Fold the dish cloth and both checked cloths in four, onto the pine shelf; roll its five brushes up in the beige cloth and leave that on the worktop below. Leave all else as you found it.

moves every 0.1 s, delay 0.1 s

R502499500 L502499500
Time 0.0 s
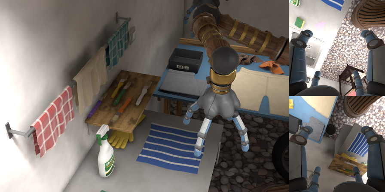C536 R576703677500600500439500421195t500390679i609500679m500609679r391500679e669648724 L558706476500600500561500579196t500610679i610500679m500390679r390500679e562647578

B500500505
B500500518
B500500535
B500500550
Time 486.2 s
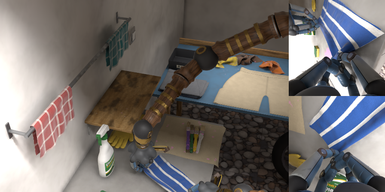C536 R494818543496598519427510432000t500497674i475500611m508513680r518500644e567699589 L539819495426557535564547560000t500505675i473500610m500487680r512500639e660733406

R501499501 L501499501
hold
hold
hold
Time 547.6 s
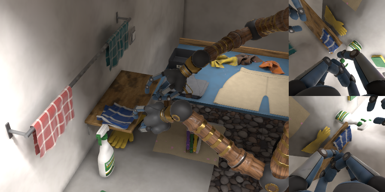C536 R510753592426566487433429523024t500498673i475500611m500542679r518500644e641705670 L497752546449566555567571478031t500517677i473500610m500466679r512500639e617755469

Lt500511501
Lt500509501
Lt500505499
Lt500500498
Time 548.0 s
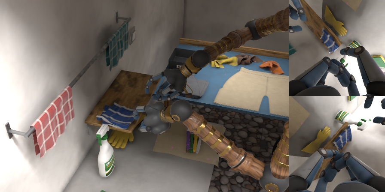C536 R510753592426566487433429523024t500498673i475500611m500542679r518500644e641705670 L497753546449566555567571478041t500528678i473500610m500468679r512500639e617755469

Lt500498497
Lt500497498
Rt500490503m500494501
hold
Rt500489503m500493500
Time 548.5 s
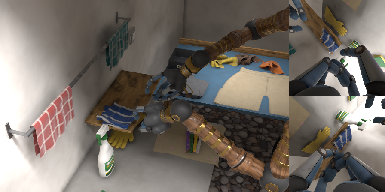C536 R510753592426566487433429523027t500494674i475500611m500540679r518500644e641705670 L497752546449566555567571478040t500527675i473500610m500468679r512500639e617755469

Rt500489502m500494499
Rt500489502 Lt500501500
Rt500489502
Rt500489501
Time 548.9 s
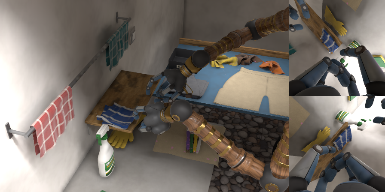C536 R510753592426566487433429523034t500480677i475500611m500533679r518500644e641705670 L497752546449566555567571478040t500527675i473500610m500468679r512500639e617755469

Rt500491501
Rt500495499
Rt500500498
Rt500502497
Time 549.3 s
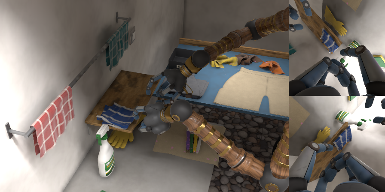C536 R510753592426566487433429523043t500470678i475500611m500533679r518500644e641705670 L497752546449566555567571478040t500528675i473500610m500468679r512500639e617755469

Rt500502498
hold
R501497499 L501498499
R502491502501500499500 L501492501
R502485506501501499500 L502485504500500499500
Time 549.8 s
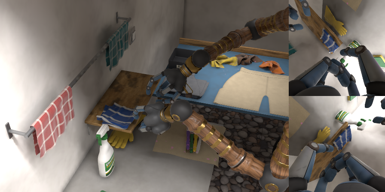C536 R511753593426566487433429523041t500473675i475500611m500533679r518500644e641705670 L497752546449566555567571478040t500528675i473500610m500468679r512500639e617755469

R502480508501502499500 L501480507
R502477509502502498500 L500478509500500499500
R501475511502501498500e492478511 L500476510
R501474512502501498500e492477511 L500474511500501498500
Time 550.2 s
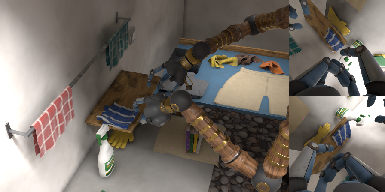C536 R511745597427568490432430523041t500473675i475500611m500533679r518500644e640699673 L497745549450567555568570478040t500528675i473500610m500468679r512500639e609754468

R500471513502502498500e492476510 L499472513
R499470514502503498500e492475510 L498471515500501498500e459488497
R499469516502503498500 L498470516e456486498
R498469517502502497500 L496469516500500498500
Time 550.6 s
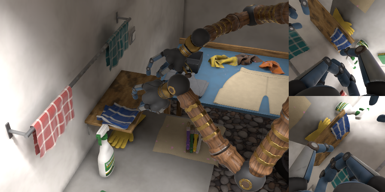C536 R511733603429570494431432524041t500473675i475500611m500533679r518500644e638689678 L496733556452568555570568477040t500528675i473500610m500468679r513500639e594751467

R496468518503502497500 L495468518500500498500
R495468519503503497500 L495469519499501498500
R494468520503503497500e490468507 L494469520
R493468521503503497500e490468506 L493469522500501498500
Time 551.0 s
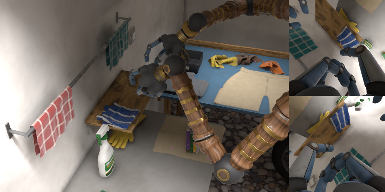C536 R509718613432574500428434524040t500473675i475500611m500533679r518500644e635677682 L494718566454571554572565476040t500528675i473500610m500468679r513500639e575743470

R492469521502503497500e492471505 L492470522
R492471521502503497500e493473504 L491471523500500498500
R492473521503503497500e491473502 L491473523500500498500
R491474521503503497500e491475501 L491474524500501498500
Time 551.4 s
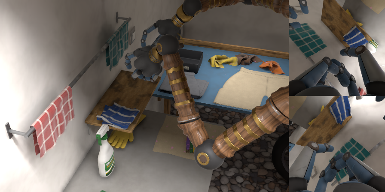C536 R505705624436577505426437525040t500473675i475500611m500533679r518500644e632663684 L490705577457572554574563475040t500528675i473500610m500468679r513500639e558732476

R490475521503503497500e492477501 L490476523500501498500
R490477521503502497500 L490478523500501498500
R488479522503502496500 L488479524501500497500
R486480522502503496500 L487480525501500497500
